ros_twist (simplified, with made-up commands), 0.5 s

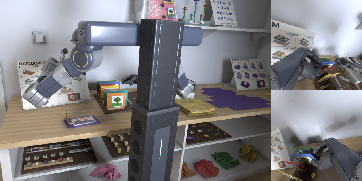R 590 -266 113, 18 89 -42, 98 -19 2, 17, tips 15 31 124, 24 63 125, 6 63 125, -10 40 66, -22 39 59. L 583 41 211, -18 -89 -43, -98 20 0, 17, tips 15 -31 125, 24 -63 126, 6 -63 125, -10 -40 66, -21 -39 60. Base. Camera -763 532 556, 79 -53 -30, -54 -84 6

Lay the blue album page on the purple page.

right_twist: {linear: {x: 0.022, y: 0.035, z: -0.055}, angular: {x: 0.00, y: 0.00, z: 0.00}}
right_gripper: {position: 0.018}
right_thumb: {thumb_x: 0.000, thumb_y: 0.000, thumb_z: 0.000}
right_index: {index_x: 0.000, index_y: 0.000, index_z: 0.000}
right_middle: {middle_x: 0.000, middle_y: 0.000, middle_z: 0.000}
right_ring: {ring_x: 0.000, ring_y: 0.000, ring_z: 0.000}
right_little: {little_x: 0.000, little_y: 0.000, little_z: 0.000}
left_twist: {linear: {x: 0.000, y: 0.000, z: 0.000}, angular: {x: 0.00, y: 0.00, z: 0.00}}
left_gripper: {position: 0.017}
left_thumb: {thumb_x: 0.000, thumb_y: 0.000, thumb_z: 0.000}
left_index: {index_x: 0.000, index_y: 0.000, index_z: 0.000}
left_middle: {middle_x: 0.000, middle_y: 0.000, middle_z: 0.000}
left_ring: {ring_x: 0.000, ring_y: 0.000, ring_z: 0.000}
left_little: {little_x: 0.000, little_y: 0.000, little_z: 0.000}
cmd_vel: {linear: {x: 0.000, y: 0.000}, angular: {z: 0.000}}
